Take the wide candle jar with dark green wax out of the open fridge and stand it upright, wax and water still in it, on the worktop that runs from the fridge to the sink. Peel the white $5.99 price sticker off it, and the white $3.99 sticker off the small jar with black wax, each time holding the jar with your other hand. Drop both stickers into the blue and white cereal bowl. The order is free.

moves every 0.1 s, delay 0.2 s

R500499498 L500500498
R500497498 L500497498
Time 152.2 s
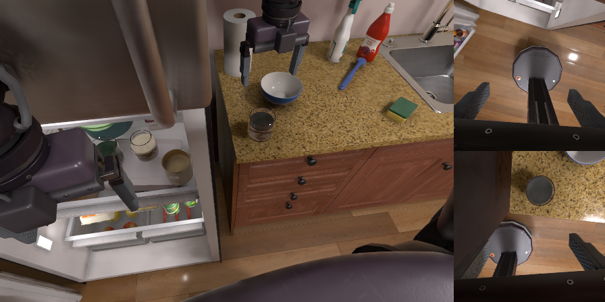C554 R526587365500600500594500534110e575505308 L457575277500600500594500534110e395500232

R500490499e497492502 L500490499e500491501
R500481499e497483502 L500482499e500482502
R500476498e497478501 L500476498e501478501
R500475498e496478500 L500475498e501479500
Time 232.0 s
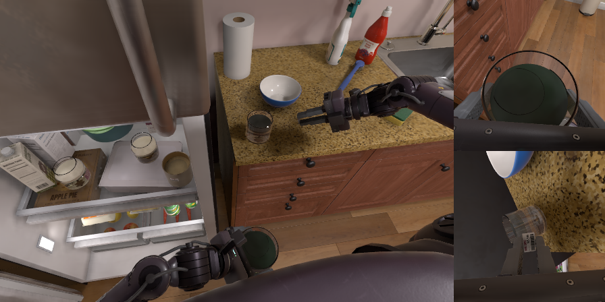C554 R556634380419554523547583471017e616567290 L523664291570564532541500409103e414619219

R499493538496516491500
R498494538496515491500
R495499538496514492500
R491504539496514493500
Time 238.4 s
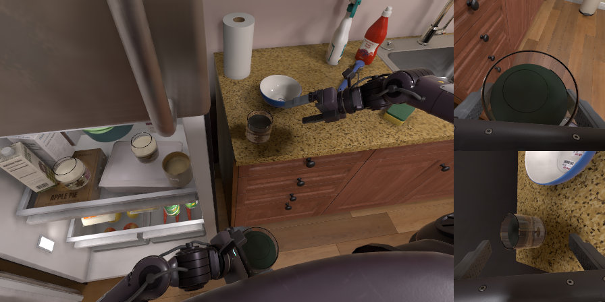C554 R552632378422557526563574525110e619561287 L523664291570564531541500409103e414619219

R496500467509483502500
R497501468509484502500
R497502467510484502500
R497502467510484502500
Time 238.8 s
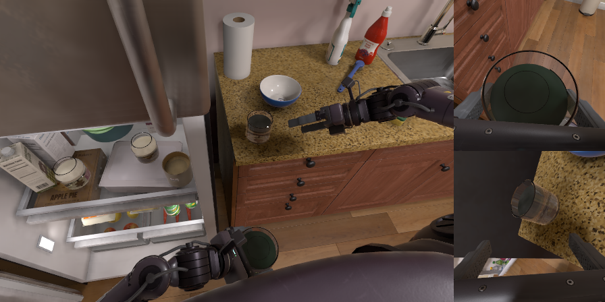C554 R551632366417553515553570548110e621557284 L523664291570564532541500409103e414619219

R496505466510485502500
R496508467511486503500
R496512466511486505500
R495514466511486506500
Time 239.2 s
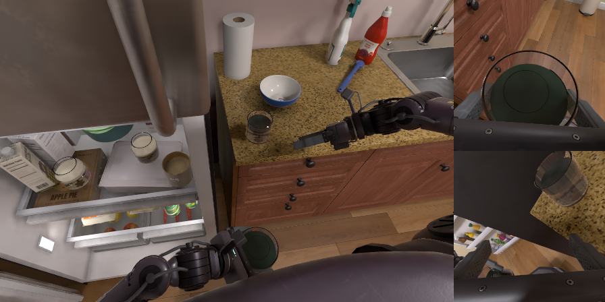C554 R550635350413549501535561571110e622553282 L523664291570564532541500409103e414619219

R495517466511487506500
R494519466512488507500
R494522466512488508500
R494523466512488508500
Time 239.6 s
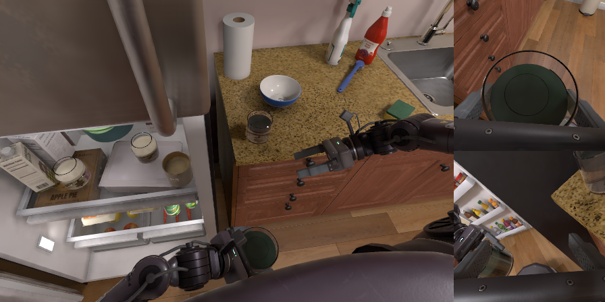C554 R548642336409541490514550586110e622556282 L523664291570564532541500409103e414619219

R494524465512488508500
R494525465512489508500
R494525465512489509500
R495525465513488509500
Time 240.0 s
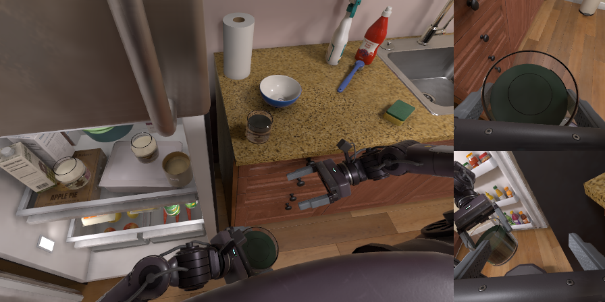C554 R546651323407533482494535593110e621562283 L523664291570564532541500409103e414619219

R495525466513488508500
R493524467512489508500e488519512
R487523467511490507500e488518510
R481520470509492506500
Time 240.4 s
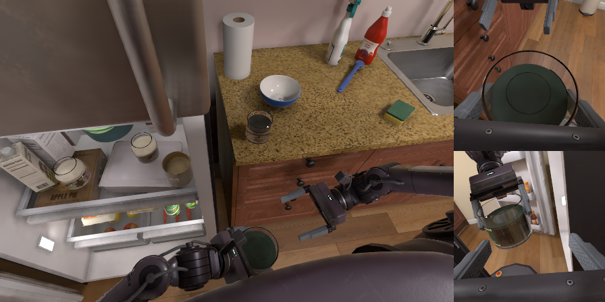C554 R544664307408524469472513595110e616574287 L523664291570564532541500409103e414619219

R472515474505496503500
R466510480502499501500
R468505485
R474502489
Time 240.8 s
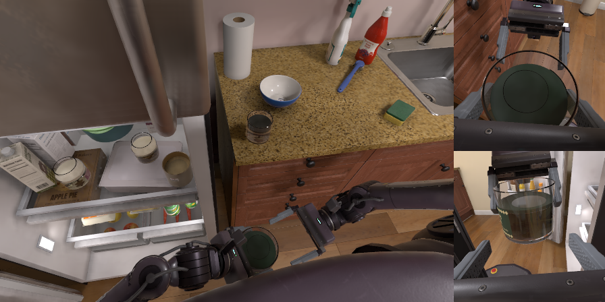C554 R536672296409521463463501593110e613580288 L523664291570564532541500409103e415619219

R478500491 L499498499
R479500490
R481499491
R484499492
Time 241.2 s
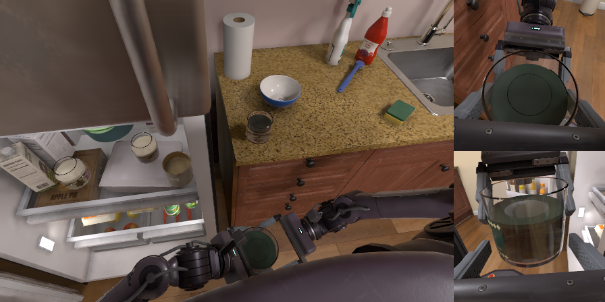C554 R523674290409520463462500593110e611585287 L523665291570564531541500409103e415619219

R490499495
hold
hold
R500499499500500500460
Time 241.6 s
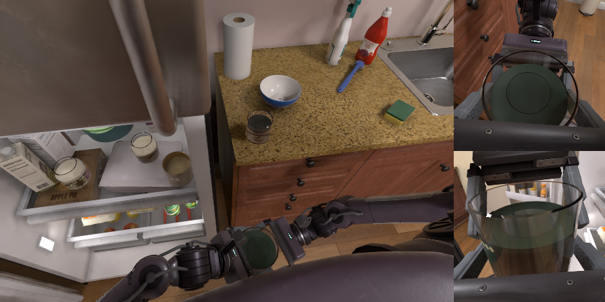C554 R517674288409521463462500593110e610587287 L523665291570564532541500409103e415619219

R500499499501500500460
R500499499501500500460
R499500498500500500460
R499500498500500500490
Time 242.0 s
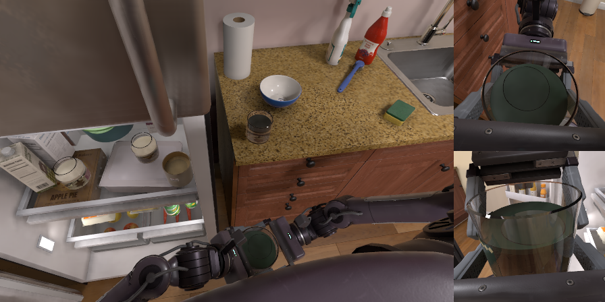C554 R517674288409521463462500593103e610586287 L523664291570564531541500409103e415619219

R500499498500499500490
R500499498500499500490
hold
R500499498500500500500
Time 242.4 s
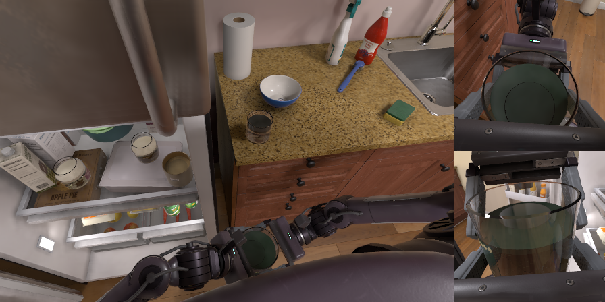C554 R517674288409521463462500593103e610587287 L523665291570564532541500409103e415619219

hold
hold
hold
hold
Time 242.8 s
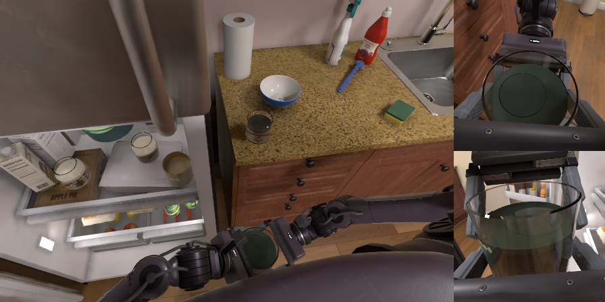C554 R517674288409521463462500593103e610586287 L523665291570564531541500409103e415619219

hold
L499499499501500500510
hold
R499499498
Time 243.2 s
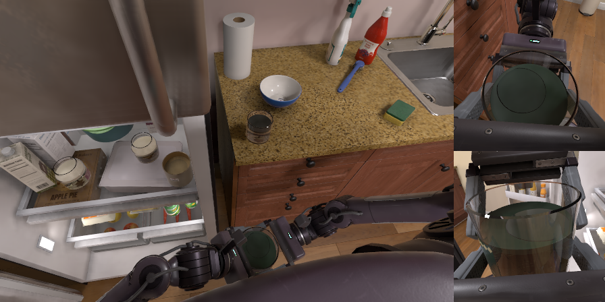C554 R517674288409521463462500593103e610586287 L523665291570564531541500409103e415619219

hold
hold
hold
L495497496
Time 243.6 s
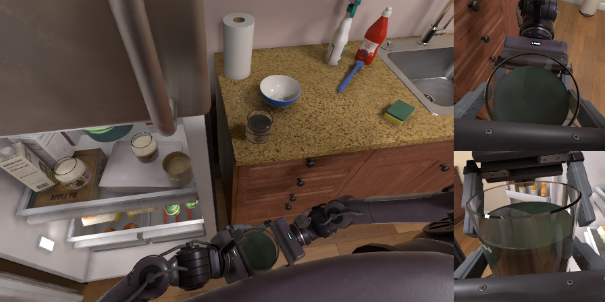C554 R517674288410521463462500593103e610587287 L523664291570564532541501409110e415619219

L489491493
L481483490
L475477488
R504497501 L475477488
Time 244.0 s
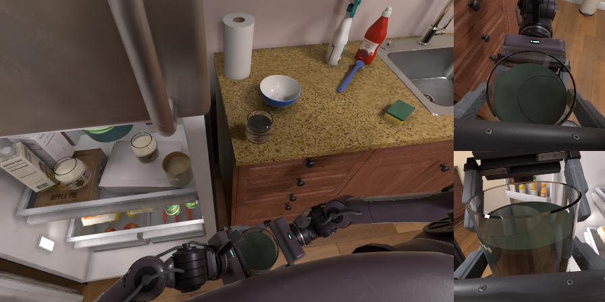C554 R517674288410521463462500593103e610587287 L520661289570564532541500409110e410617217

R514494505 L481482490
R525490511 L489489493
R534486516500502500500
R535481523500505500500 L499499498
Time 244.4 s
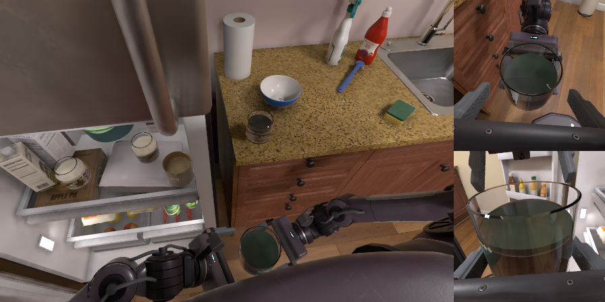C554 R522673290410521463462500593103e612583287 L511653285570564532541501409110e403612213

R528478529500510500500
R520476534500514500500
R515473538500517501500
R512472541500518501500
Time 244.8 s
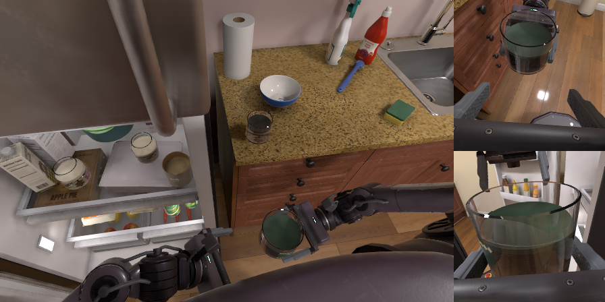C554 R535665301406522473473500596103e618573283 L510652285570564532541500409110e402612213

R512473542500519500500
R514473543501520500500
R514474542501520501500
R515476543501519501500
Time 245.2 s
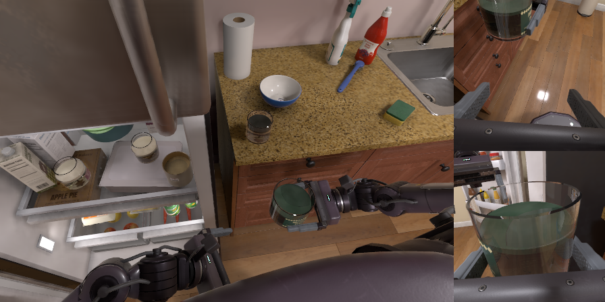C554 R541654320402522500500501600103e622564280 L510652285570564532541500409110e402612213

R516479544501519501500
R519483545501519501500
R521487546500519500500
R523491547500520500500
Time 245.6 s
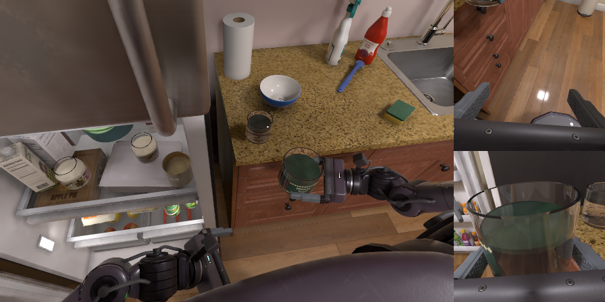C554 R548645339406521528529500596103e622560280 L510652285570564532541501409110e402612213

R524494549501520500500
R526498550501520500500
R528502550501520500500
R529504550501519500500e494523503
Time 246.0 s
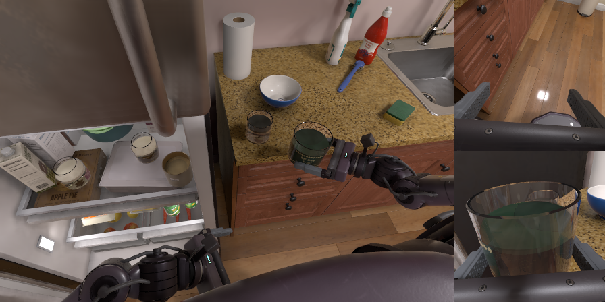C554 R559643360418522553555501584103e622563280 L510652285570564532541501409110e402612213

R529504549501519500500e493524503
R525504542501517500500e492523504
R519505531501513500500
R512505521501508500500
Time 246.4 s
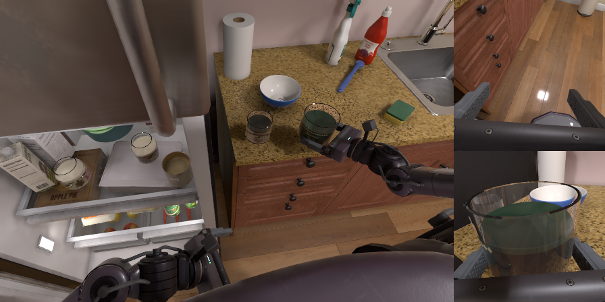C554 R571645382436521574575500566103e619572280 L509652285570564532541501409110e402612212

R506505512501505500500
R502507507
R500508505
R499509503
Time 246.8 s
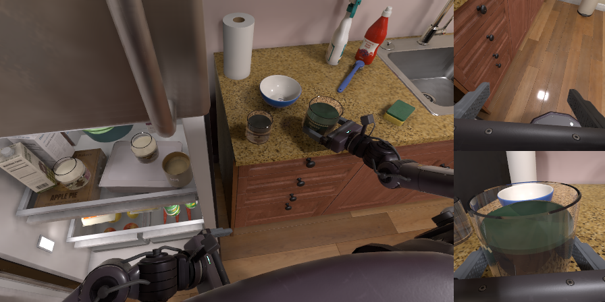C554 R575649390444521580582500557103e616579281 L509653285570564532541501409110e402612212

R499509503
R499506502
hold
R499500498
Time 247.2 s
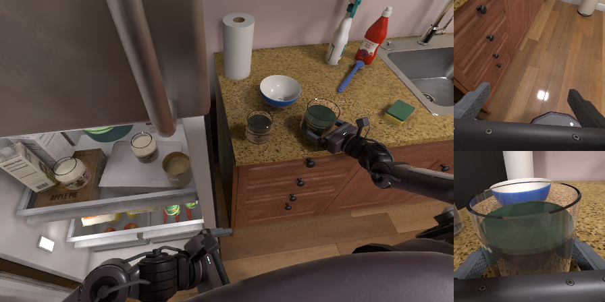C554 R576654393444520580582500557103e613584282 L510653285570564532541500409110e402612212

hold
hold
R500498499500500500500
hold
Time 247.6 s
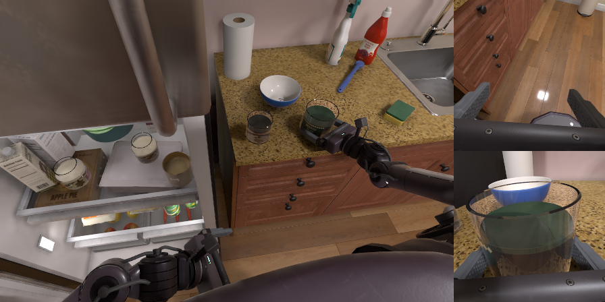C554 R576654393444521580582499557103e614584283 L510653285570564532541501409110e402612213

hold
hold
hold
hold
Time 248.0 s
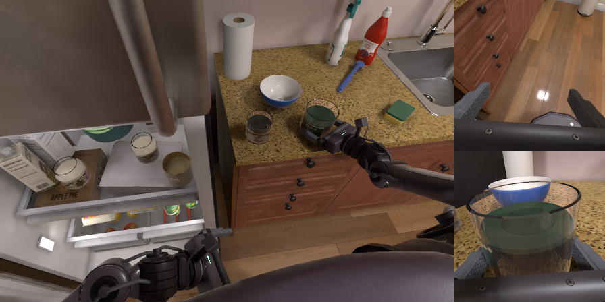C554 R576654393444521580582499557103e614584283 L510653285570564532541501409110e402612213

hold
R499497498
R499499498500500500510
hold
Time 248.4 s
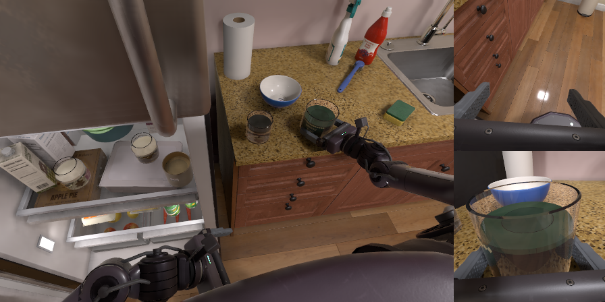C554 R576654393444521580582499557103e614584283 L510653285570564532541501409110e402612213

hold
hold
hold
hold
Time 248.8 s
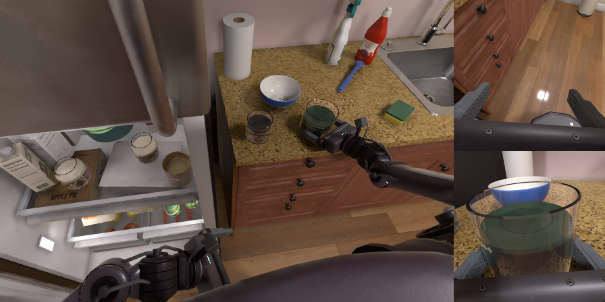C554 R576654393444521580582499557110e614584283 L510653285570564532541501409110e402612213

R501498497
R506497490500500501500
R511496481
R515494475
R517491473
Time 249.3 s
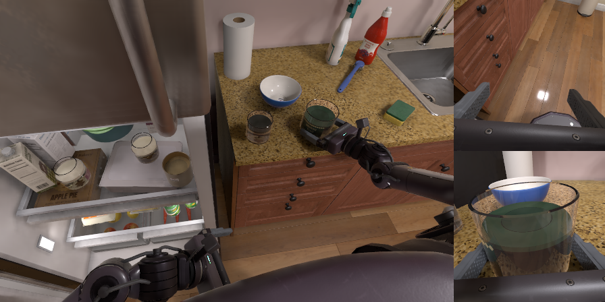C554 R578654390444521580582500557110e616582281 L510653285570564532541500409110e402612213

R518487472
R517485474
R513485479
R508488485
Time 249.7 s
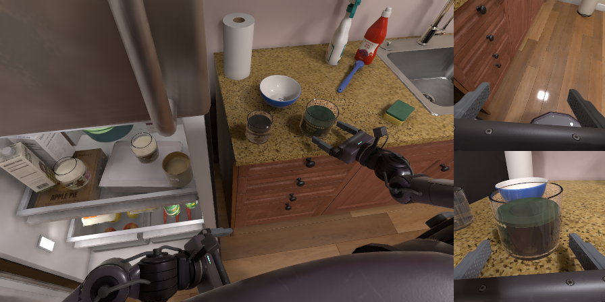C554 R585650379444521580582500557110e621572278 L510653285570564532541501409110e402612213

R504493492
hold
hold
hold
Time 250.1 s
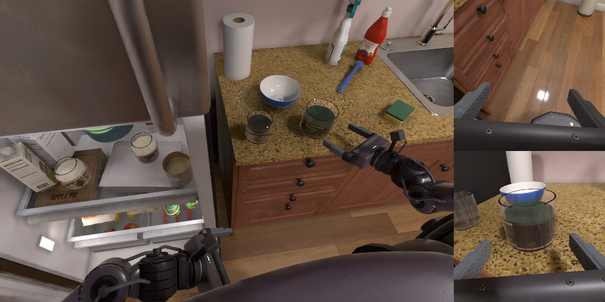C554 R589646374444521580582500557110e622567278 L510653285570564532541501409110e402612213

hold
hold
hold
hold
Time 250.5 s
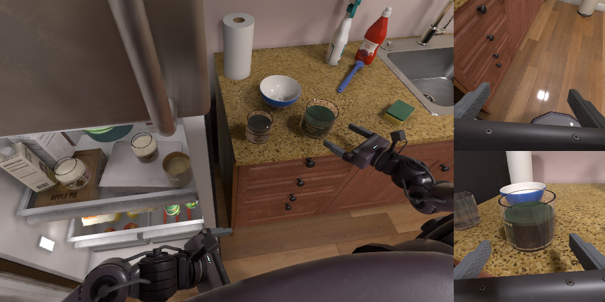C554 R589646374444521580582500557110e622567278 L510653285570564532541501409110e402612213

hold
hold
hold
hold
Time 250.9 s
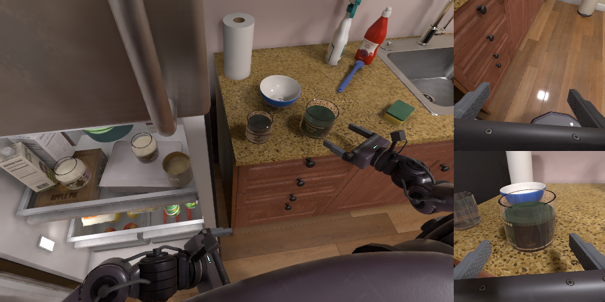C554 R589646374444521580582500557110e622567278 L510653285570564532541501409110e402612213

done
